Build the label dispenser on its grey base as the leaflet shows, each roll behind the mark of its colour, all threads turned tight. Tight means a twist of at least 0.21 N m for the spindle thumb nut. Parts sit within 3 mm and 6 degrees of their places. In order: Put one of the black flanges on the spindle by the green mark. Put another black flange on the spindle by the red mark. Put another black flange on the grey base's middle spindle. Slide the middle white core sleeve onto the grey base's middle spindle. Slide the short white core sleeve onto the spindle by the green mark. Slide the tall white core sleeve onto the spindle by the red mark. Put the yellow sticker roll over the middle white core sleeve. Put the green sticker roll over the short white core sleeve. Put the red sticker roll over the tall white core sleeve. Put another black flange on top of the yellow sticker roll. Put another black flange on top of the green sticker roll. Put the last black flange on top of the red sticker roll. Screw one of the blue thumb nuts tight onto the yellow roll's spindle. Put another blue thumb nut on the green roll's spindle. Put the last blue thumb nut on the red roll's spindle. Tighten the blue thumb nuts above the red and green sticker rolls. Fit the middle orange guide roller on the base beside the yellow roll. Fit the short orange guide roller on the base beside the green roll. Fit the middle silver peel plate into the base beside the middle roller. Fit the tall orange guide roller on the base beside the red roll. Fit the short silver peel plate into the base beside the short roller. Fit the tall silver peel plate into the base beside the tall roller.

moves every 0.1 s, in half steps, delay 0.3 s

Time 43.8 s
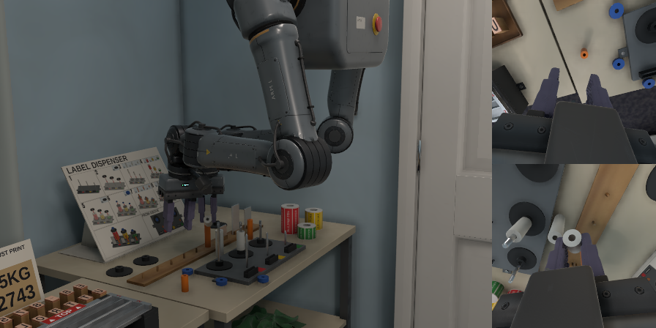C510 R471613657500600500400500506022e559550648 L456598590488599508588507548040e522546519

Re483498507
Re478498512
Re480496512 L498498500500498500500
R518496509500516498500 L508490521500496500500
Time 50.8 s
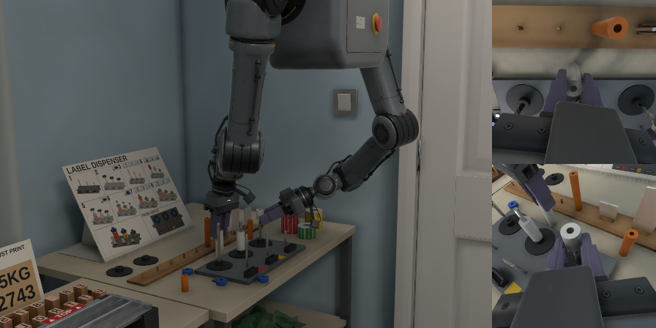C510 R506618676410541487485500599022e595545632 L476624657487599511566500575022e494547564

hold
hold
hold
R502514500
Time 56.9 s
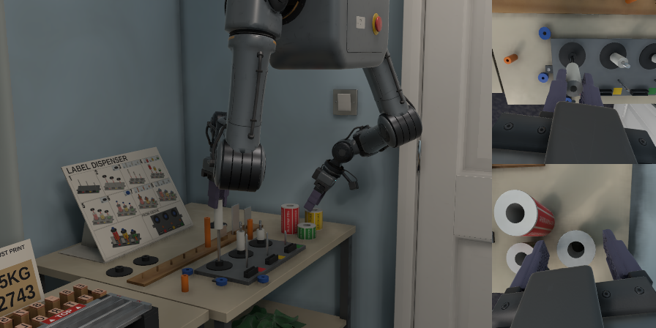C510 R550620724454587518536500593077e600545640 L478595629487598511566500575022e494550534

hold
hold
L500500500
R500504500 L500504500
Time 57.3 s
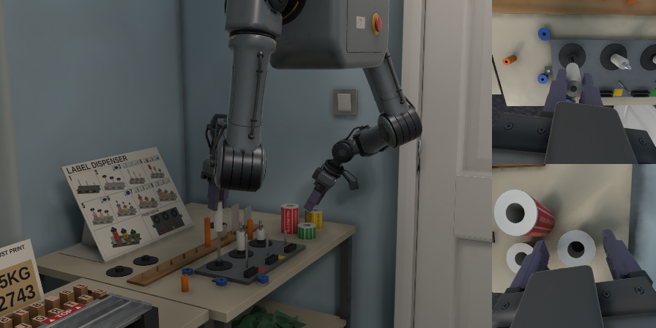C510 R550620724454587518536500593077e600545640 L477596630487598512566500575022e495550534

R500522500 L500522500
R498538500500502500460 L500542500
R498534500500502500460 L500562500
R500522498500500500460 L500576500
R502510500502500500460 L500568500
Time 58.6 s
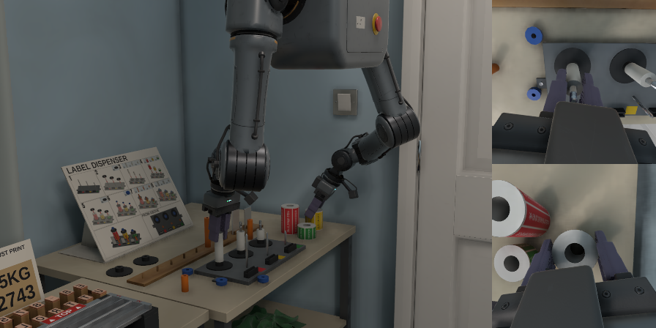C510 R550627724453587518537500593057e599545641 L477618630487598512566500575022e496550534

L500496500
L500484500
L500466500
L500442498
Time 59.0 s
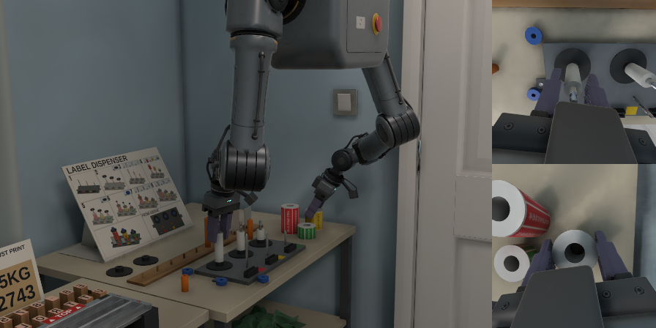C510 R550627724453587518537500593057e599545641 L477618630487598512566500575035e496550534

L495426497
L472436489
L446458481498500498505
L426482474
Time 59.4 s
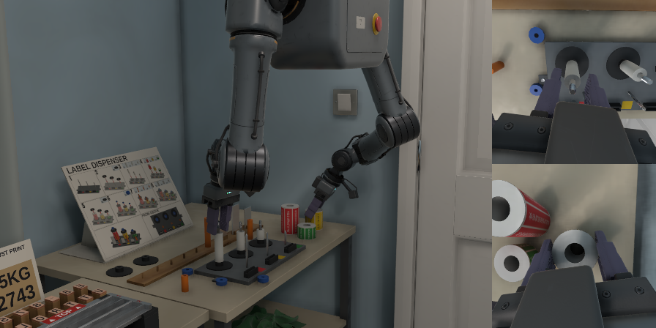C510 R550627724453586518537500593057e599545641 L478610630487598512566500575035e496550534

L414498473496500501500
L409508469496500501500
L408508472
L411508469498500500500
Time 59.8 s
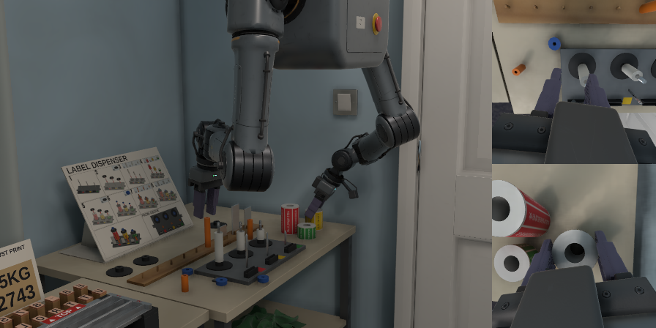C510 R550627724453586518537500593057e599545641 L465600625488599511567500575035e500550534

L416506470496498501500
L433504477
L457502485498500500500
L481502493
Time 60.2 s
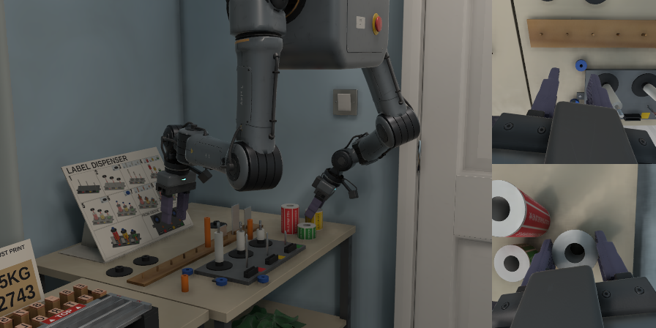C510 R550627724453586518537500593057e599545641 L445602619488599509567501575040e501551539

hold
hold
hold
R501482496
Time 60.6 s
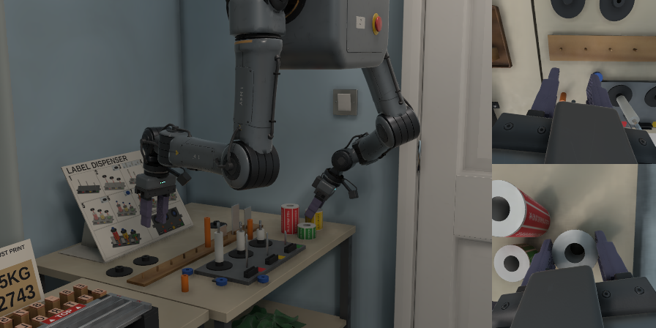C510 R550627724453586518537500593057e599545641 L437603616488599507566502575040e499551541

R505458493
R510430486500498500500e513494479
R510416474500496500500 L500500500
R494432444500490498500
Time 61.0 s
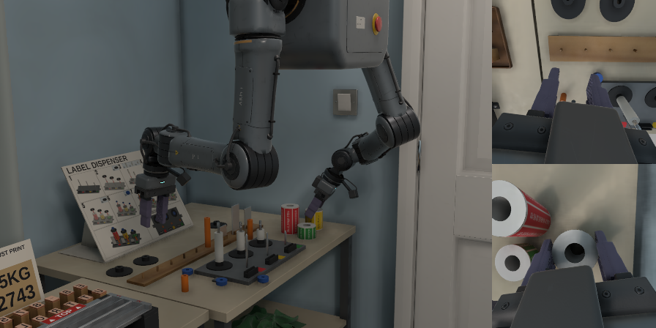C510 R550626724453587518537500593057e599545641 L437603616488599507566502575040e499551541

R475458415498482498500
R460476401498478498500e500488441
R454480401498478498500e490488443
R443480410498478498500e505486459
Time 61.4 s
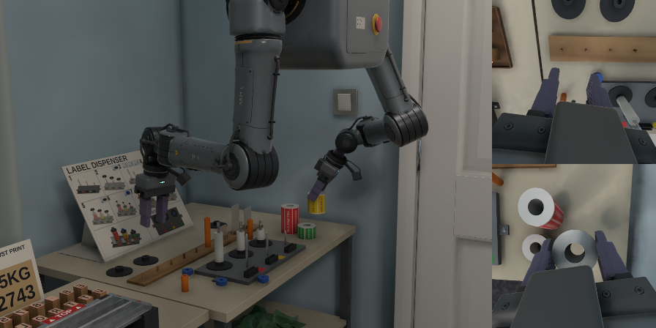C510 R551611717454587517534500594057e603543634 L437603616488599507566502575040e499551541

R433480419500478500500e517484479
R426478426500478500500e501494486
R422476428498478500500e481504487
R417476431498476500500e472510491
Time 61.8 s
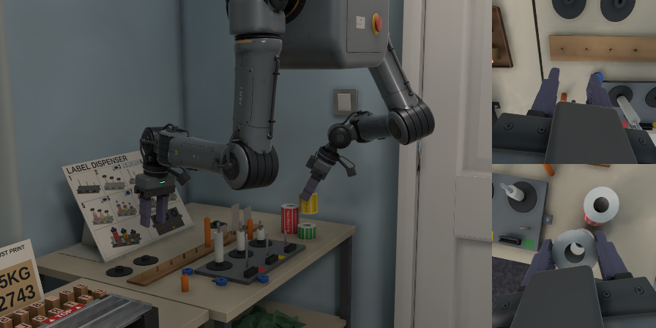C510 R541606696453588508518501598057e603540622 L437603616488599507566503575040e499551541

R417476435500476500500e487508506
R419476433500478502500e497508517
R421476433500478502500e486512511
R421476433498478502500e466514504
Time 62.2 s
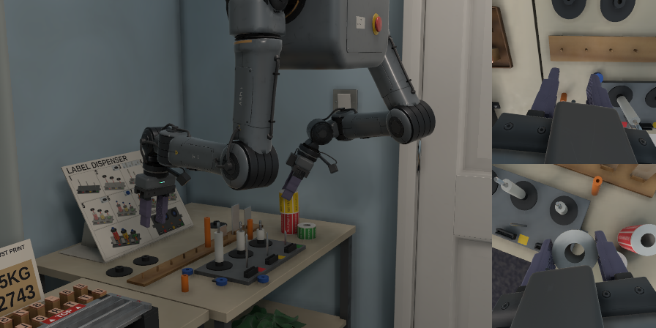C510 R521600678453588498498501600057e600540620 L437602616488599507566503575040e499551541

R417478431499478504500e458514501
R419488433501478504500e461512499
R428504438501480504500
R450534458498486502500
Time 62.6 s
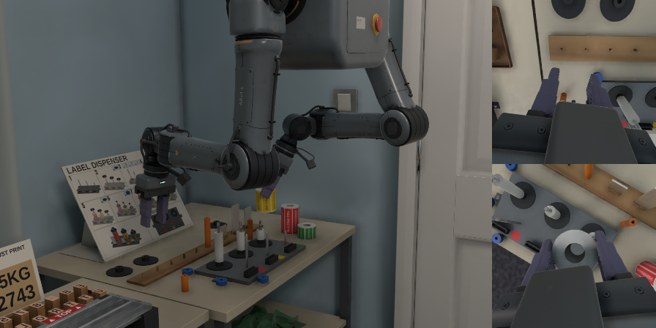C510 R504595663452587490482501598057e594543621 L437602616488599507566503575040e499551541

R476560482498492502500
R495556495500498502500
R504538499
R502520502
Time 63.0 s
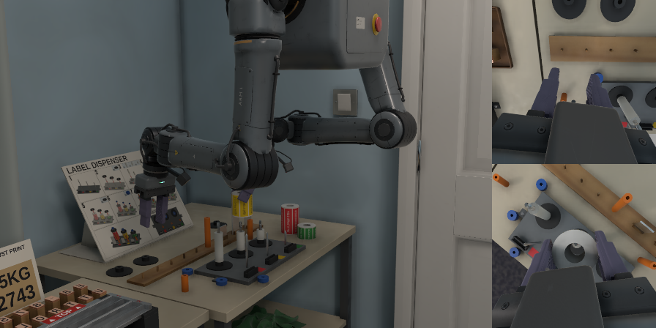C510 R490597652453587484470501595057e591544622 L437602616488599507566503575040e499551541

hold
hold
hold
R502508502
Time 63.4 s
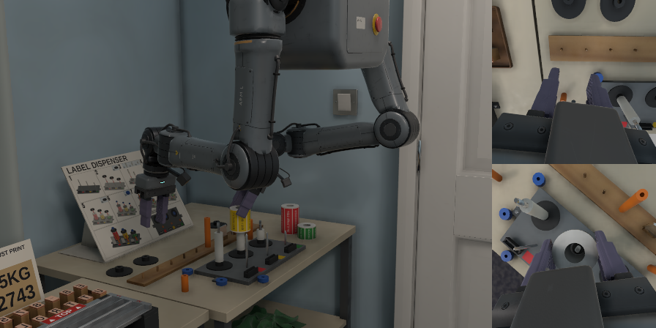C510 R490606651452586484469500595057e594544626 L437603616488599507566503575040e499551541

R502516502
R502516500
R500510498
hold
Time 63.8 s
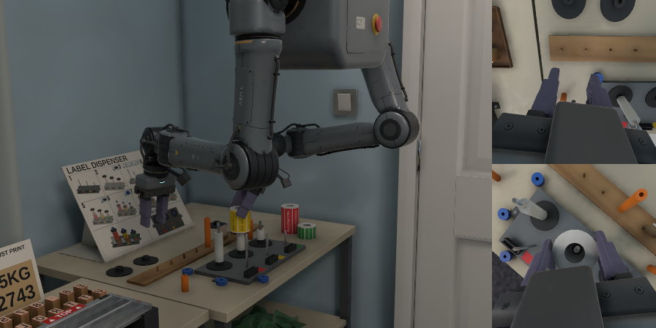C510 R490607652452586484469500595057e595544627 L437603616488599507566502575040e499551541

hold
hold
R500512500
R500526500
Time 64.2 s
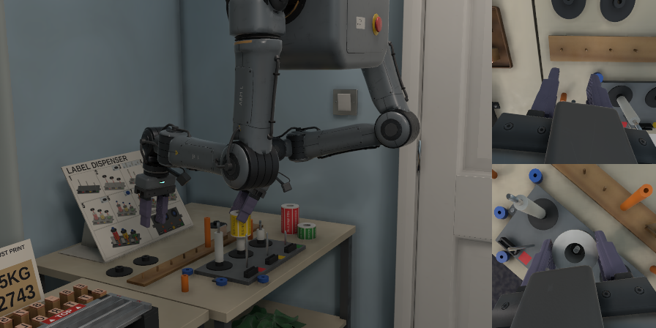C510 R490609651452586484469500595057e595544627 L437603616488599507566502575040e499551541

R500542502
R500554502
R500548500
R502532500
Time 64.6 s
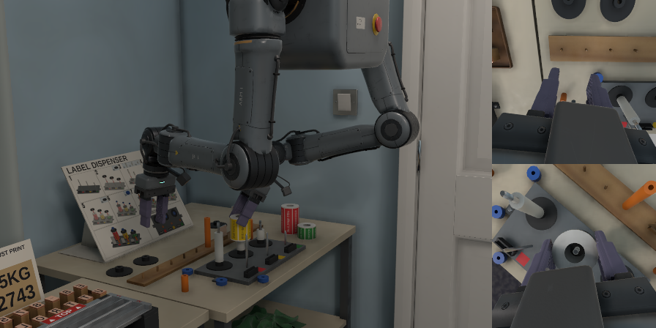C510 R490615651452586484469500595057e595545629 L437603616488599507566502575040e499551541

R502518500
R500512500
hold
hold
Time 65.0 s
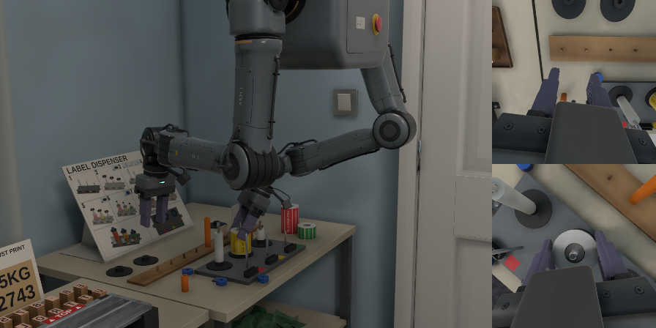C510 R490623651452586484469500595057e594546631 L437603616488599507566503575040e499551541

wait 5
R502502500
hold
hold
R502502500500500500514
hold
hold
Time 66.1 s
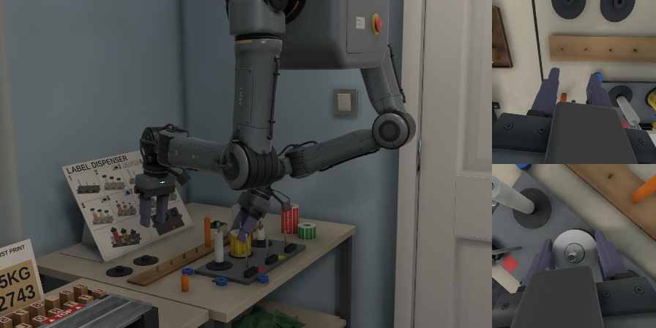C510 R490624651452586484469500595057e594546631 L437603616488599507566502575040e499551541

hold
hold
hold
R500488500
R500468500e502496487
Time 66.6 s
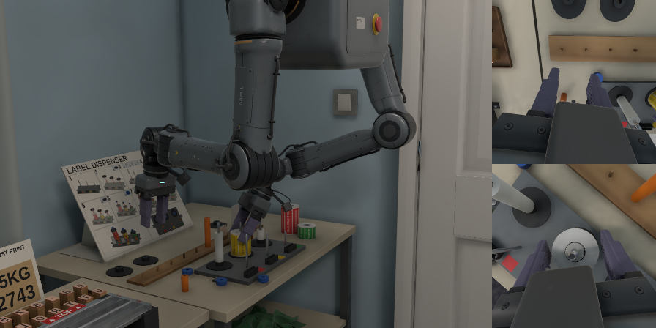C510 R490624651452586484469500595071e594546631 L437603616488599507566502575040e499551541

R510452510500504498506e507492481
R529442527499512494500e514490477
R553452547499518492500e520488478
R568474563498524490500e522488484
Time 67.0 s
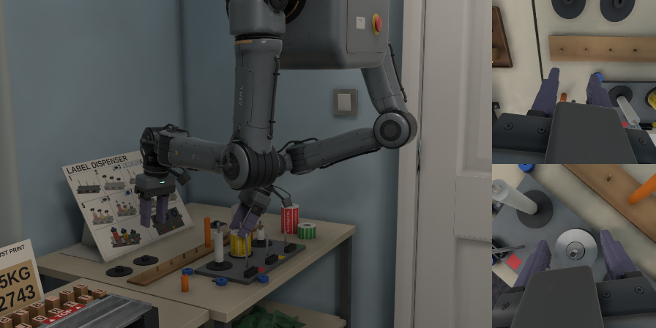C510 R491618652452586484470500595071e595545629 L437603616488599507566503575040e499551541

R575494568498528490500e520488488
R575502570500528490500e519490491
R576504572500528490500
R578504572501530492500
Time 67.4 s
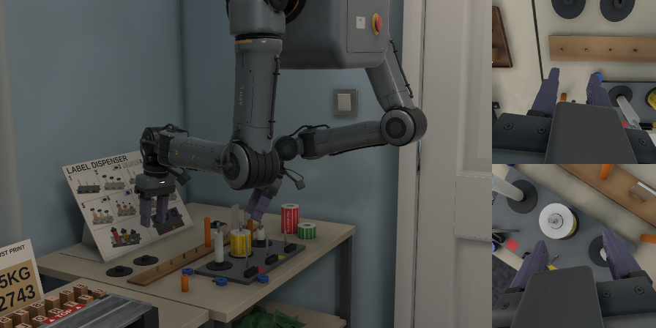C510 R505611665456589492487503599077e600542625 L437603616488599507566502575040e499551541

R578502572501530492500
R578502572501530492500
R576506572501530494500
R575510570501530494500e511496504
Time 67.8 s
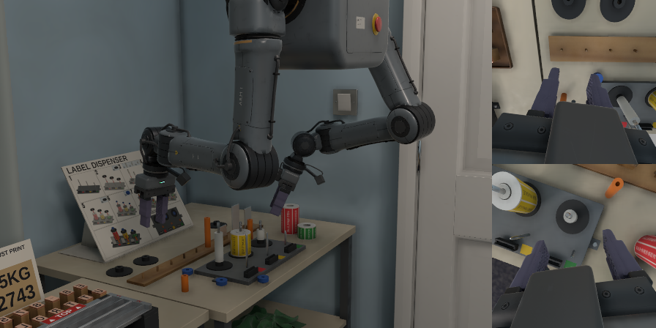C510 R522612680461592501510503599077e604540625 L437603616488599507566502575040e499551541

R568528563503526495500e505498503
R554554551504520497500
R536564532502514498500
R515556514
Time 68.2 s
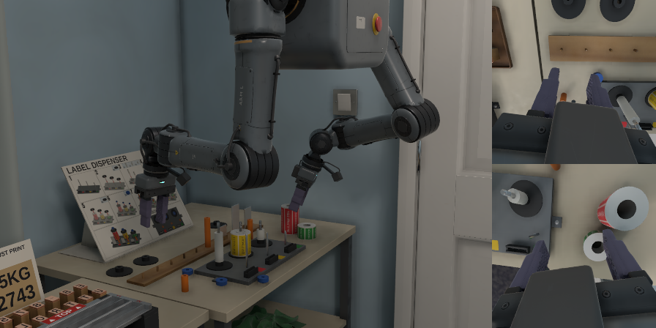C510 R536613694466594509529502596077e606539626 L437603616488599507566502575040e499551541

R502538502
R500518498
hold
hold
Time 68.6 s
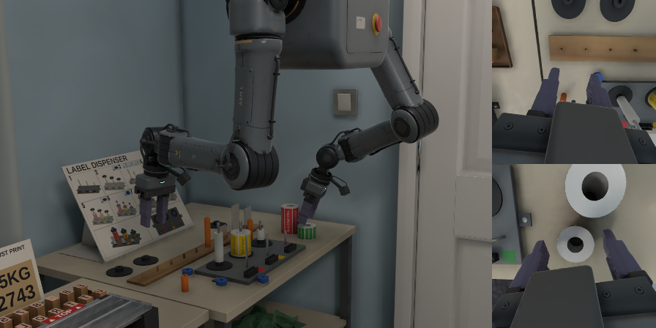C510 R543627700468594512537500593077e606540628 L437603616488599507566503575040e499551541

hold
hold
R500520500
R500540500500500500460
R498536500500500500460
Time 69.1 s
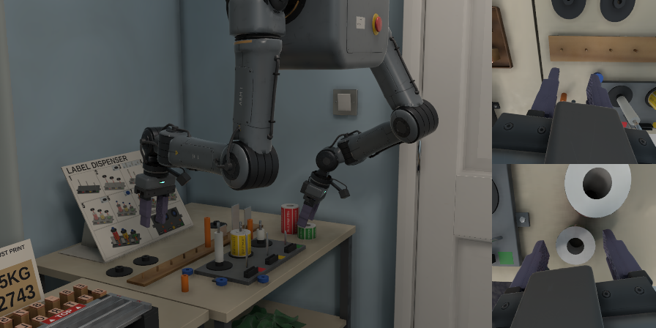C510 R543627700468594512537500593077e606540628 L437603616488599507566503575040e499551541

R498522500500500500460
R500510500500500500460
R500502500500500500460
R502502500500500500490
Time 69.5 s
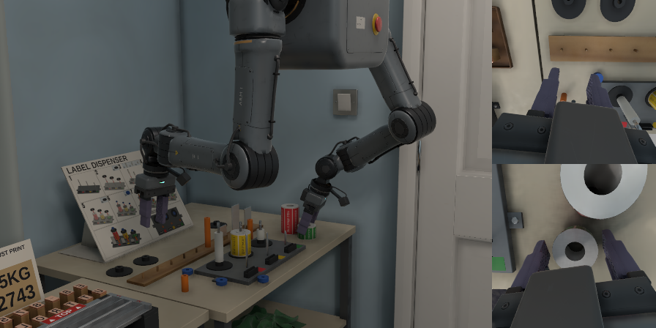C510 R542634700468594512537500593067e605541630 L437603616488599507566503575040e499551541

R502502500500500500490
R502502500500500498490
hold
hold
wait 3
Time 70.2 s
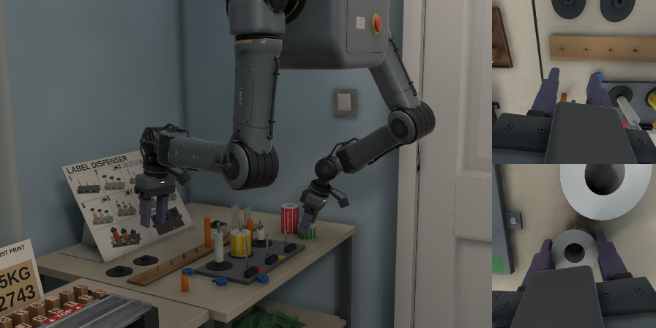C510 R542634700468594512537500593056e605541630 L437603616488599507566502575040e499551541

R502480500
R500456500
R496428499
R484410493500502502500
R459420475500506500500e485496464
R433440457500510500500e472500456
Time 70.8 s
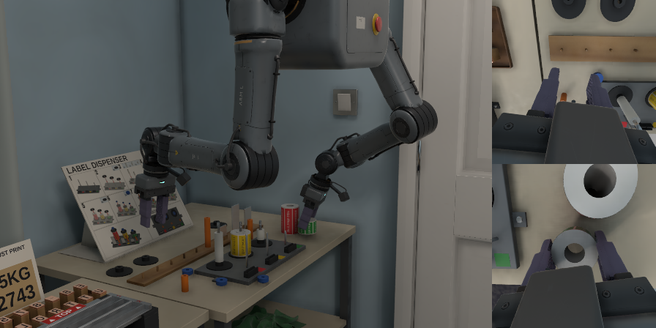C510 R542625700469594512537500593056e606540628 L437603616488599507566502575040e499551541

R413456446500512502500
R411466447500512502500
R411468447500510500500
R413470446500510500500
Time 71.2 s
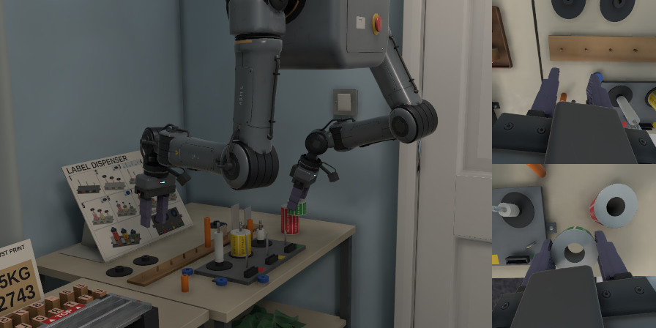C510 R532612693469594514542500591056e603539622 L437603616488599507566503575040e499551541

R422486449500512502500
R435510457500510502500
R463544474
R486570490500502500500
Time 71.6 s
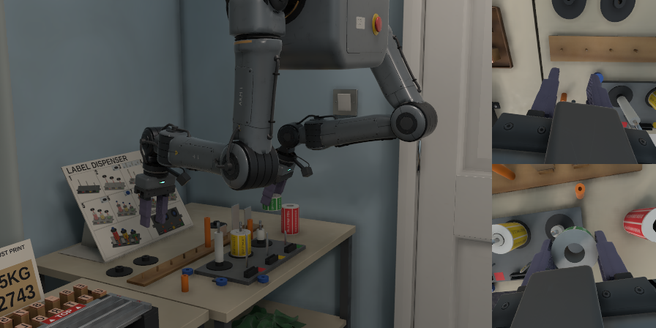C510 R512605681470594517549500587056e604539623 L437603616488599507566503575040e499551541

R499562496
R500538500
R500516502
R500504500
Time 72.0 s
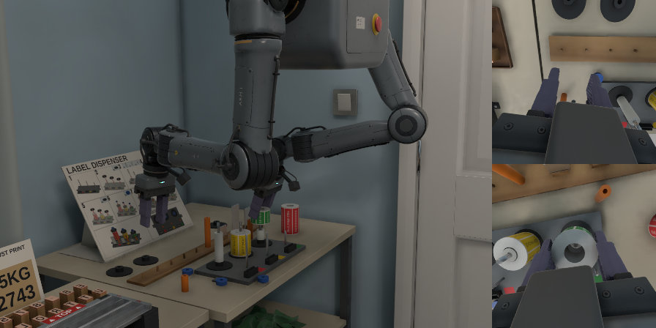C510 R506617676470594518552500585056e603543633 L437603616488599507566503575040e499551541

hold
hold
R500508500
R500514500
R500514500
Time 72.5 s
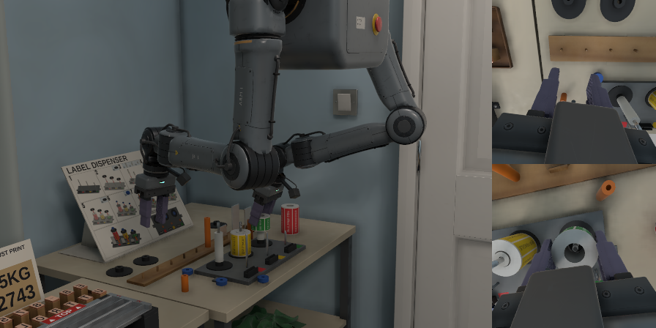C510 R506619676470594518552500585056e602543633 L437603616488599507566503575040e499551541

R500510502
hold
hold
hold
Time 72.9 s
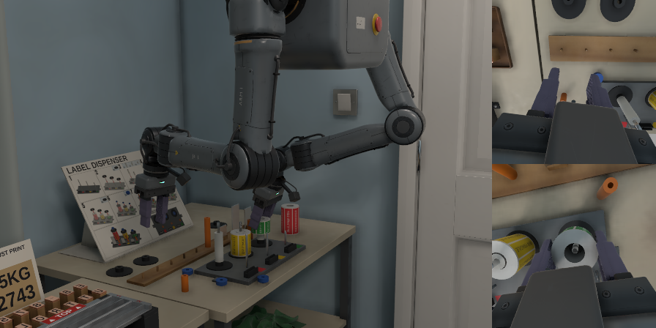C510 R506622676470594518552500585056e601543633 L437603616488599507566502575040e499551541

R500500500
R500502500
R500514500
R500526500
R498530500
R500530500
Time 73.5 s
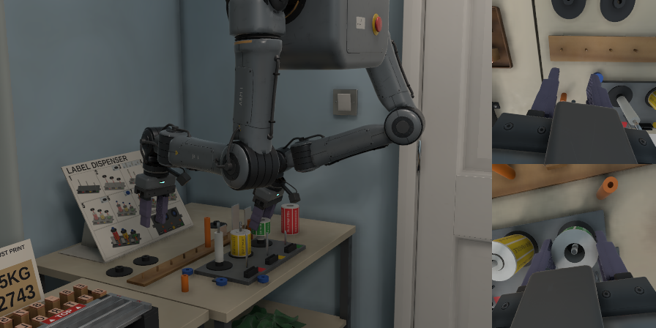C510 R506623676470594518552500585056e601543633 L437603616488599507566502575040e499551541

R500522500
R502514500
hold
hold
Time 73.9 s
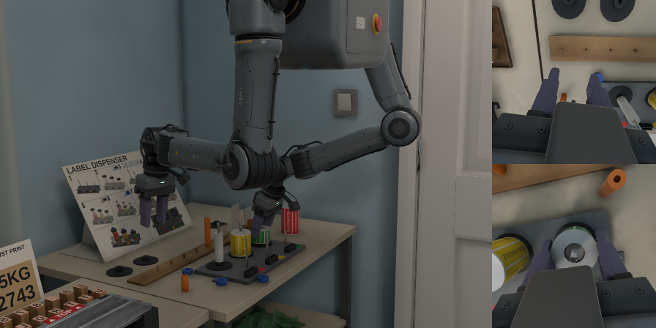C510 R506630676470594518552500585056e599544634 L437603616488599507566503575040e499551541

R500502500500500500514 L487512506500504500500
L470528515502510500500
L450544525504518501500
L439558531504524501500
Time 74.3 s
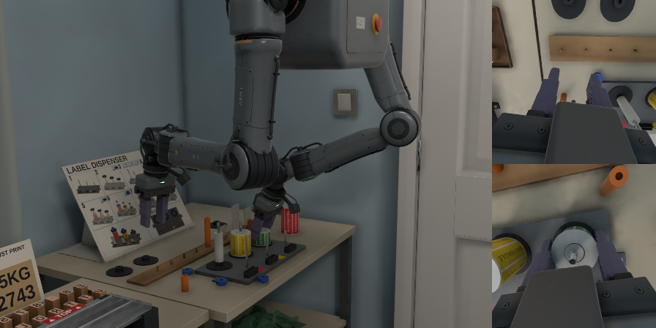C510 R506631676470594518552500585056e599544634 L436604617488599507567503574040e499551542

L431564535506526501500
R498496500 L429564535507528503500
R500482500 L433568534507526503500
R502464500 L438570529505522503500
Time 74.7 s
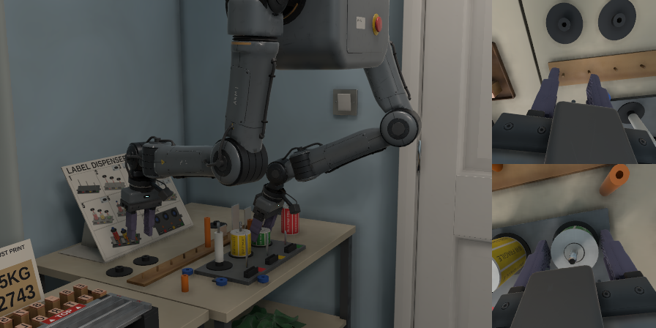C510 R506631676470594518552500585070e599544634 L425614622489599512577501564040e494550549

R503440506500504500500 L459560520505516503500
R511424514498510498506 L481546505
R524434534493522495500 L496528499
R538456554489534494500
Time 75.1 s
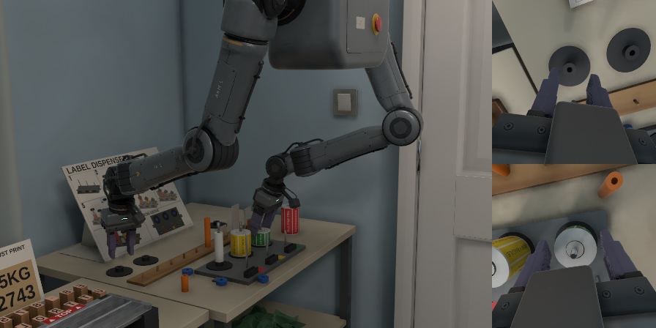C510 R506623677470594518553500585070e601543633 L410630630490598518588500548040e476544561

R544472565489542494500
R546482567491546494500
R548486567491546494500
R549486569493544495500
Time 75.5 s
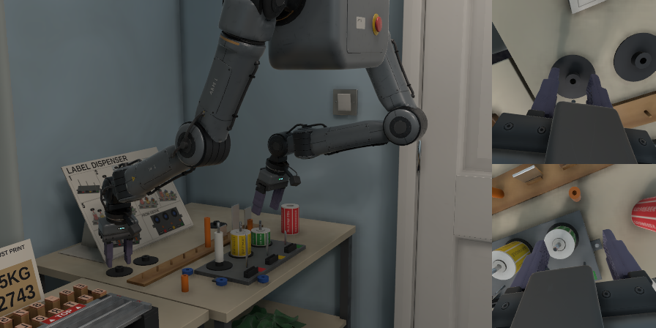C510 R513612687478596518572503570076e598543627 L410633630490598519588500548040e475543562

R546486567493544493500
R546490567495546493500
R544504565497544492500
R540520556499536494500
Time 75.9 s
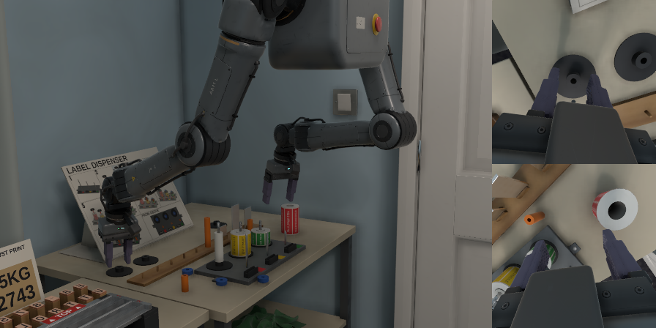C510 R524609702489598517591503541076e589546625 L410634629490598518588500548040e475543562

R524532534499522496500
R510534512500510498500
R502522502
hold
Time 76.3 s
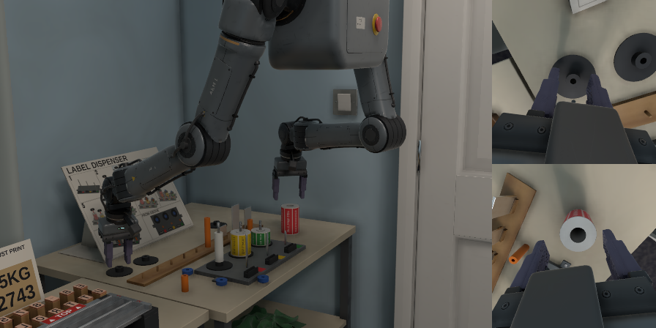C510 R532612714497599517599500516076e585548631 L410634630490598518588500548040e475543562

hold
hold
hold
hold
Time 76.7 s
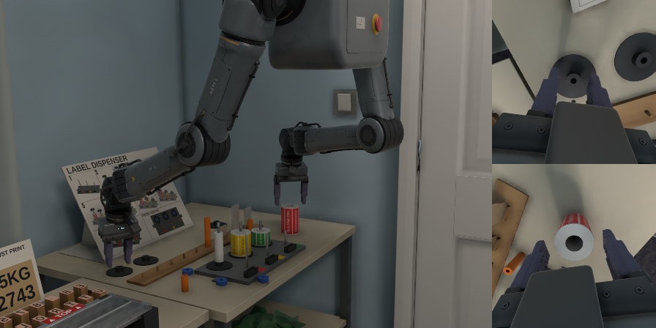C510 R532615714498599517599500514076e585548631 L410634629490598518588500548040e475543562

R498522500 L502510500
R498540500500500500460 L502520500500500500460
R500536500500500500460 L500518500
R500522500500500500460 L500512500
R500510500
L500502500
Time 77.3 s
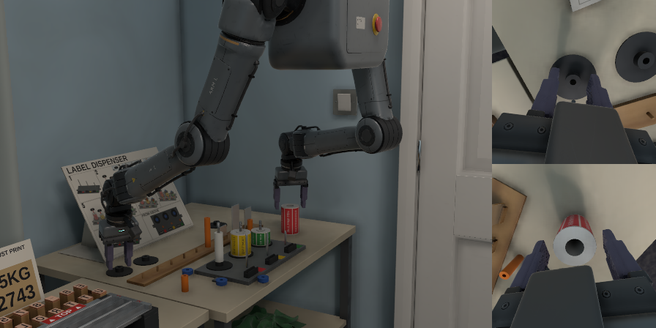C510 R532620714498599517599500514076e584548632 L410636629490598518588500548040e474542563

R500500500
hold
R500500500500500500460
R500500500500500500490
